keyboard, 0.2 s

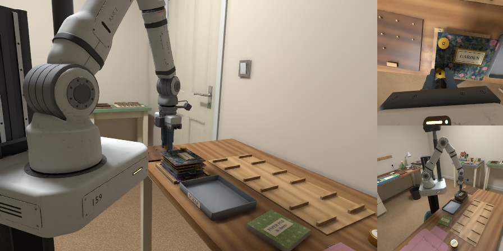R -69 275 875, 0 100 0, 64 0 -77, 23. Base. Camera 363, 1 22 98, 100 -4 0

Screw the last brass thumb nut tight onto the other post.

> d1 f4 w1 x8
